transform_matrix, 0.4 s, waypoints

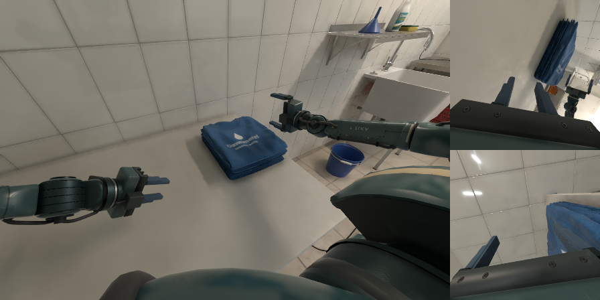R 560 -512 994, 99 2 -14, -14 -6 -99, 110. L 442 -10 914, 26 -72 -64, 21 -61 77, 41. Base. Head -28 40. Camera 104 -40 1298, 68 -36 -64, -47 -88 0
right matrix: 0.024 -0.141 0.990 0.560 -0.998 -0.058 0.016 -0.512 0.056 -0.988 -0.143 0.994; gripper: 0.110
left matrix: 0.942 0.214 0.257 0.442 0.334 -0.605 -0.722 -0.010 0.002 0.767 -0.642 0.914; gripper: 0.041
base: 0.000 0.000 0.000
head: -0.489 0.698

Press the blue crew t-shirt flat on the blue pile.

right matrix: 0.012 -0.114 0.993 0.562 -1.000 -0.010 0.011 -0.512 0.009 -0.993 -0.114 0.993
left matrix: 0.942 0.215 0.257 0.442 0.335 -0.604 -0.723 -0.010 0.000 0.767 -0.641 0.914
